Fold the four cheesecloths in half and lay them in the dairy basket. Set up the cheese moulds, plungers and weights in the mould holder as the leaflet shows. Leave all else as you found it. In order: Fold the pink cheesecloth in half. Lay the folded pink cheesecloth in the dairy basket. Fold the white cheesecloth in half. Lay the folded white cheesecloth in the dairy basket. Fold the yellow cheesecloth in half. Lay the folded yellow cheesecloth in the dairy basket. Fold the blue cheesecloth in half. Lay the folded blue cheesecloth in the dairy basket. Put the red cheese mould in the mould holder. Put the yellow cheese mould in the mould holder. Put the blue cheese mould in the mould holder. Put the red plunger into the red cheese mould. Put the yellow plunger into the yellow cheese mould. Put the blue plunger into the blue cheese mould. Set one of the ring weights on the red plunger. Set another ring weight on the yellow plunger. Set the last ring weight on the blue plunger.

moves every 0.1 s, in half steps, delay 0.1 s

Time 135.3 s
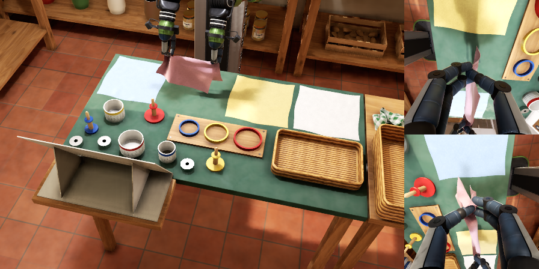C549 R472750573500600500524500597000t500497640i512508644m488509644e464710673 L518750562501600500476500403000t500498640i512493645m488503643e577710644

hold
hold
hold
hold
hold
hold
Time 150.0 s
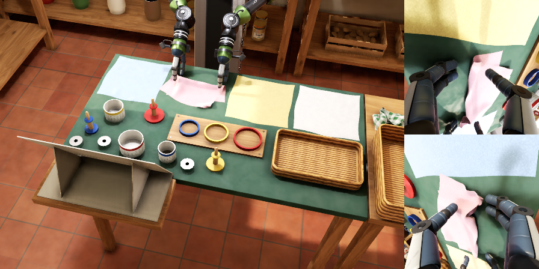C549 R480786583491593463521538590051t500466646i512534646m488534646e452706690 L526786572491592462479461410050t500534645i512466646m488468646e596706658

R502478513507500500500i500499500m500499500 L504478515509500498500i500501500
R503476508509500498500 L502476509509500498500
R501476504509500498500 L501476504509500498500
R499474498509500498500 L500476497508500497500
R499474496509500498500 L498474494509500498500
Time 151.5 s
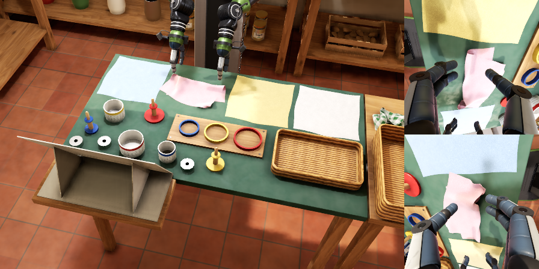C549 R479772582496598480523520595051t500465646i512533646m488533646e456707689 L526772571495598480478479405050t500534645i512467646m488467646e592706659

hold
hold
L492500486502500499500
L482504469506500498500
L472506453509500498500
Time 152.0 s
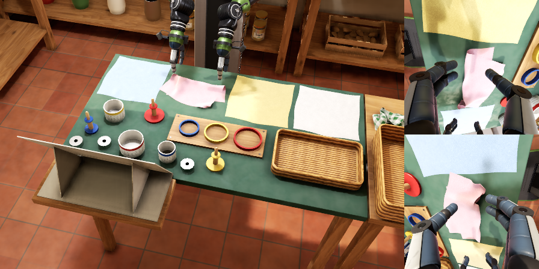C549 R479772581495598480523520595051t500465646i512533646m488533646e456707689 L525772570496598480478480405050t500534645i512467646m488467646e592706658

L466506445510500497500
L464508442510500497500
L461508439510500497500
L463512441510500497500
L463512441510500497500
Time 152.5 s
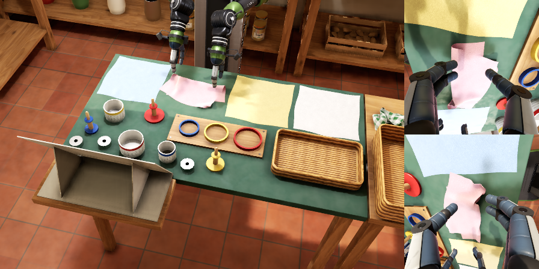C549 R479772581495598480523520595051t500465646i512533646m488533646e456707689 L519773560497599487477487403050t500534645i512467646m488467646e581710649

L465514444510500497500
L467516447509500498500
L469518453509502498500
L473518458509502498500
L478520464507500500500
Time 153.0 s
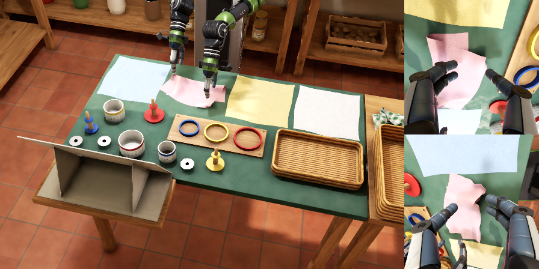C549 R479772581495598480523520595051t500465646i512533646m488533646e456707689 L512777549499600494477494403050t500534645i512467646m488467646e570710636

L481520472506500498500
L486524478504500499500
L488526484
L490528487503500500500
L493530490503500500500
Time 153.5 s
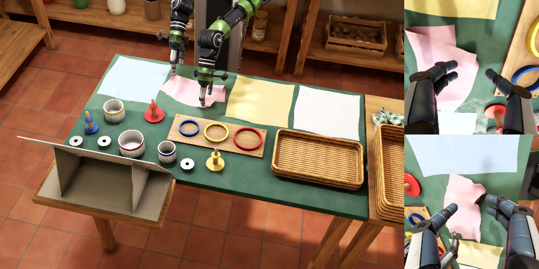C549 R479772581495598480523520595051t500465646i512533646m488533646e456707689 L508781543500600498477498403050t500534645i512467646m488467646e564710628

L494528492
L498526497
L499522498
L500516500500500500500
L501514502
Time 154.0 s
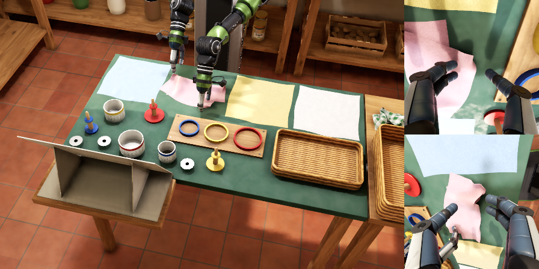C549 R479772581495598480523520595051t500465646i512533646m488533646e456707689 L507787542500600500477500403050t500534645i512467646m488467646e562709625

L501510502
L501508502
hold
L501502502
hold
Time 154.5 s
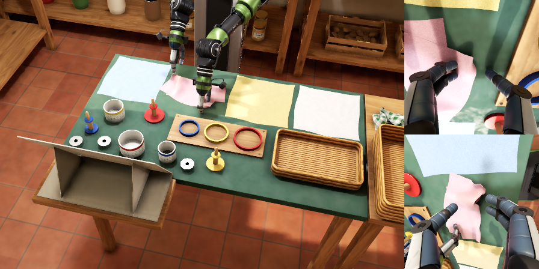C549 R479772581495598480523520595051t500465646i512533646m488533646e456707689 L507789541500600500477500403050t500534645i512466646m488467646e561709625

hold
Lt500495500i500505500m500505500
hold
Lt500495500
Lt500495500i500504500m500505500
Lt500495500i500504500
Lt500495500i500504500
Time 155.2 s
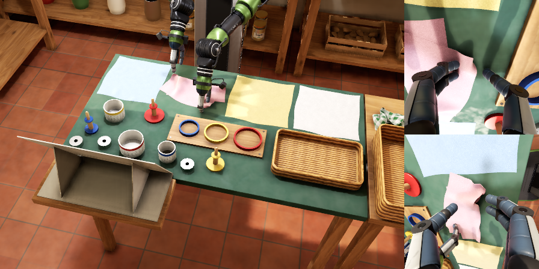C549 R479772581495598480523520595051t500465646i512533646m488533646e456707689 L507789542500600500477500403042t500528645i512471646m488469646e561709624

L500502500t500495500i500504500m500505500
Lt500495500i500504500
Lt500495500i500504500m500501500
Lt500495500i500504500
Lt500495500i500504500
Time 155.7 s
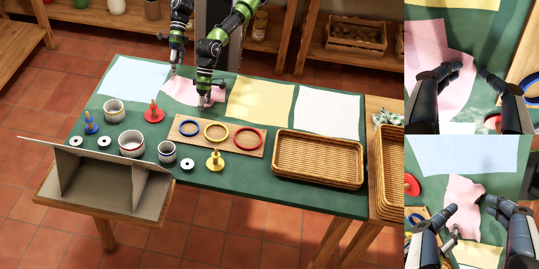C549 R479772581495598480523520595051t500465646i512533646m488533646e456707689 L507789542500600500476500403031t500521645i512477646m488469647e561709624

Lt500495500i500504500m500501500
Lt500495500i500504500
Lt500495500i500504500m500501500
Lt500495500i500504500m500501500
Lt500495500i500504500
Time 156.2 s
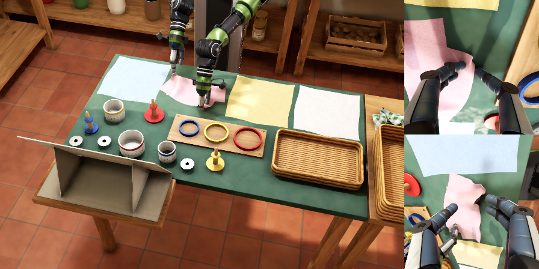C549 R479772581495598480523520595051t500465646i512533646m488533646e456707689 L507789541500600500476500403023t500514646i512481646m488468647e561709624

Lt500494500i500504500
Lt500494500i500505500
Lt500493499i500505500
Lt500493499i500505500
Lt500493499i500506500
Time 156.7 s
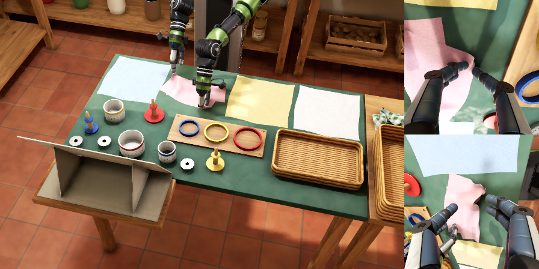C549 R479772581495598480523520595051t500465646i512533646m488533646e456707689 L507789541500600499477500403014t500508646i512486647m488468647e561709624

Lt500496499
R501500502 Li500503499m500502500
Lt500493497i500506497m500506499
Lt500490495i500508496m500508498
Lt500492496m500506499
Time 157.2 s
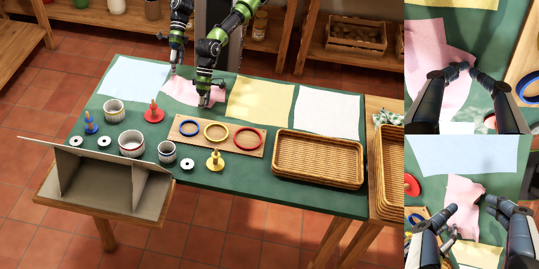C549 R479772581495598480523520595051t500465646i512533646m488533646e456707689 L507789541500600500477500403009t500505646i512488648m488469647e561709624

Li500507498
hold
Lm500501500
hold
Lt500495498i500508498
hold
Lm500501500
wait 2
L501500502t500490495i500512496m500505499
L501498502t500485491i500517493m500509497
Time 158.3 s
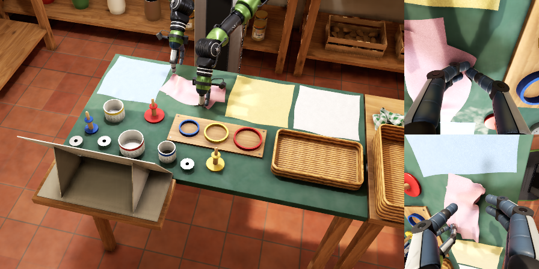C549 R479772581495598480523520595051t500465646i512533646m488533646e456707689 L507789542500600500477500403000t500499644i512489647m488477645e561709624

Lm500509497
Li500516493
hold
Lt500489494
Lm500504499
hold
Li500515493m500505499
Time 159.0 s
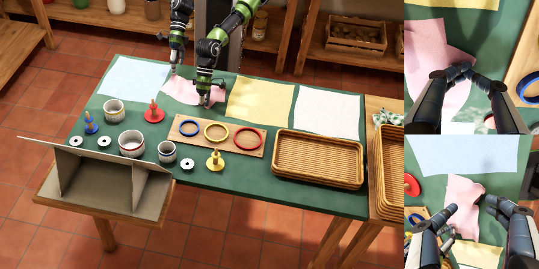C549 R479772581495598480523520595051t500465646i512533646m488533646e456707689 L507789542500600500477500403000t500494642i512493646m488484644e561709625

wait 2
Li500516493
L501496502
L502492503
L504488505
L505484506
L505482506
L504480505
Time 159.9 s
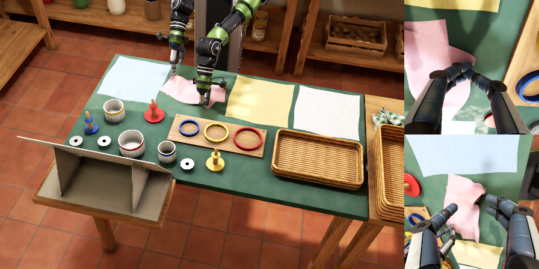C549 R479772581495598480523520595051t500465646i512533646m488533646e456707689 L507788542500600500477500403000t500493641i512493646m488485644e562709625

L504482505
L504482505
L504488505
L504492505
hold
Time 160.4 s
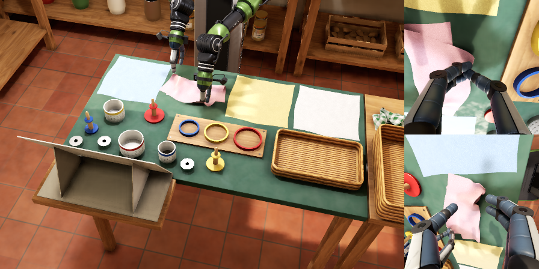C549 R479772581495598480523520595051t500465646i512533646m488533646e456707689 L508784543500600500477500403000t500493641i512493646m488485644e563709627

hold
hold
hold
hold
L506494511498498501500
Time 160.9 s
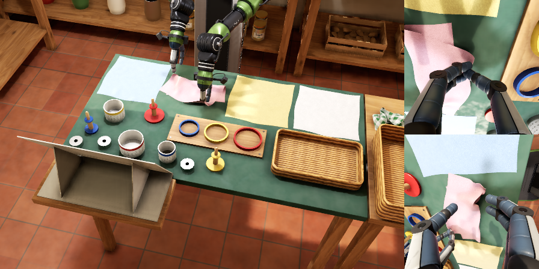C549 R479772581495598480523520595051t500465646i512533646m488533646e456707689 L508784543500600500477500403000t500493641i512493646m488485644e563709627

L508490521496498501500
L513486530
L514486535494500502500
L515486536494500502500
L517488535494500502500
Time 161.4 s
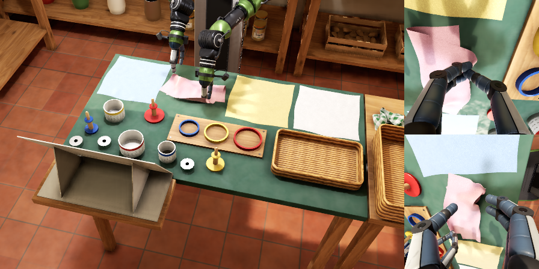C549 R479772581495598480523520595051t500465646i512533646m488533646e456707689 L510782546500600498477498403000t500493641i512493646m488485644e566710631

L518488534494500502500
L518490534494500502500
L518490531494500502500
L517490530t500494494
L518492527496500501500
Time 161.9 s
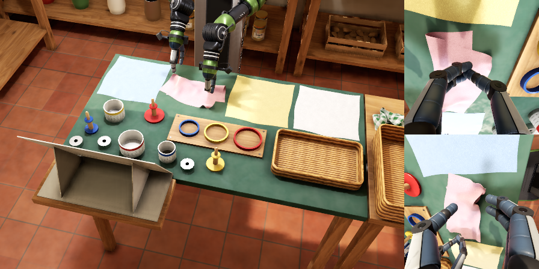C549 R479772581495598480523520595051t500465646i512533646m488533646e456707689 L513780553498600494477493403000t500493641i512493646m488485644e572711639

L518492524496500501500
L518496521t500495497i500513495m500501500
L519496516t500501500i500507498m500496502
L518498511498500501500t500507503i500501500m500491503
L516498505t500507502m500491502
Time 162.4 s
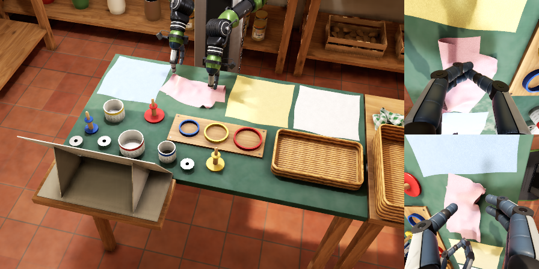C549 R479772581495598480523520595051t500465646i512533646m488533646e456707689 L516779557498600491477491403000t500496641i512495646m488485644e576710644

L516500501
L516504495
L518508487502500499500
L518512481t500505503i500499501m500504501
L518516477504500499500m500504501
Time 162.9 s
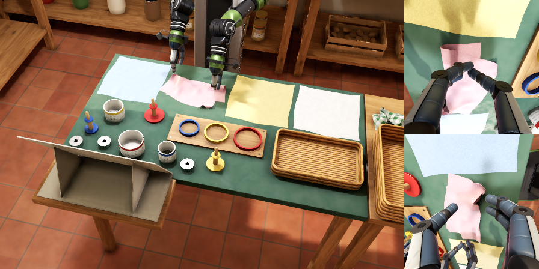C549 R479772581495598480523520595051t500465646i512533646m488533646e456707689 L519780556497600491477491403000t500502643i512495646m488477646e577710645

L515516476504500499500t500505502
L512516476506500498500m500505500
L510516477t500501500i500501500m500506500
L507516482506500498500t500499500m500506500
L505514486m500506500
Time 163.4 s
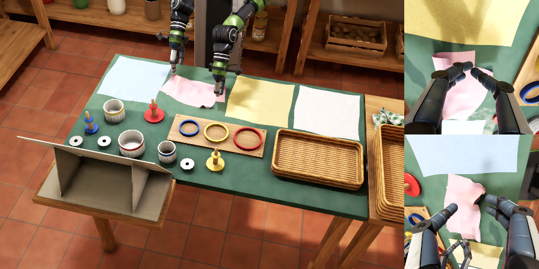C549 R479772581495598480523520595051t500465646i512533646m488533646e456707689 L522783552498600494477494403001t500507645i512494647m488483647e574710642

L503512488504500499500m500506499
L503512490504500499500i500501499m500506499
L501510492504500499500m500505500
L501510494504500499500m500504500
L501508494504500499500m500504500
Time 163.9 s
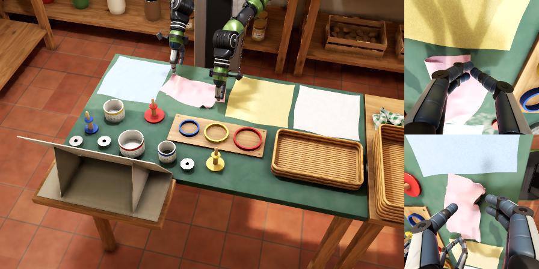C549 R479772581495598480523520595051t500465646i512533646m488533646e456707689 L523786549499600498477497403000t500506645i512495647m488491646e572710639

Lt500495498i500505498m500503498
Lt500489494i500510495m500508496
Lt500483491i500515493m500512494
Rt500503500i500498500m500498500 Lt500486493i500512495m500509496
R500500500t500505500i500495500m500495500 L498496501t500494496i500505497m500503498
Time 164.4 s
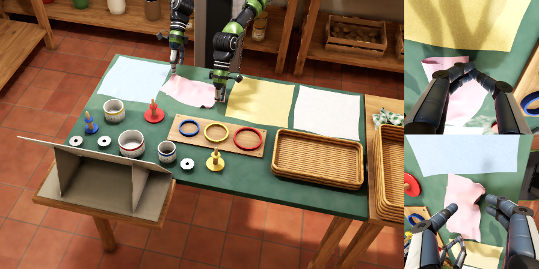C549 R479772581495598480523520595051t500465646i512533646m488533646e456707689 L523787548500600500477500403000t500502643i512497646m488496645e571710637

R496502498502500499500t500505500 L497490500t500511501i500490500m500489501
R494504495t500503499i500498500m500498500 L494486499t500525502i500480501m500479502
R491506492504500499500t500511497i500492498m500492498 L493484498t500526502i500479501m500478502
R490508490504500499500t500503500i500498500m500498500 L492482499t500518501i500482501m500484501
R490508487506500498500t500498501i500500501 L490482497
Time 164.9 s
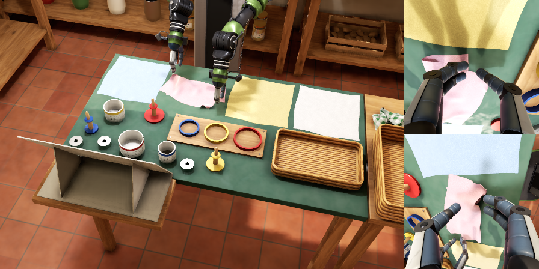C549 R478772581496598481523519596038t500473645i512528646m488528646e457707688 L522785548500600500477499403024t500522645i512482646m488480647e571710637

R489508486506500498500m500502501 L488482497m500497500
R486508485507500500500 L488484497
R486510485507500500500 L486486498
R486510485507500500500 L486490498
R486510485506500498500 L485492496
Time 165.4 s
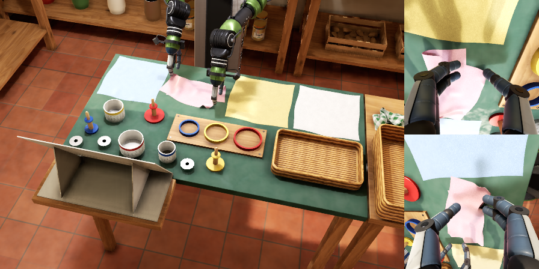C549 R476774578497599486523514596040t500471646i512528647m488527647e460708685 L520782547500600500477500403040t500529645i512472647m488472647e570710635

R485512484506500498500 L482496496
R485512484506500498500 L482496496
R484512482507500500500 L480498497
R485512484507500500500 L480498497
R485510484507500500500 L479500498
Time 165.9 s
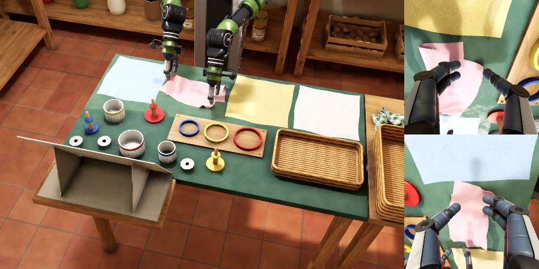C549 R473777574498600491523510597040t500471646i512528647m488527647e462709680 L516781546500600500477499403040t500529645i512472647m488472647e569710633

R486510485506500498500 L479498498
R486510485506500498500 L479498498
R486510485506500498500 L479498498
R486510485506500498500 L480500500
R488508487507500500500 L480500500
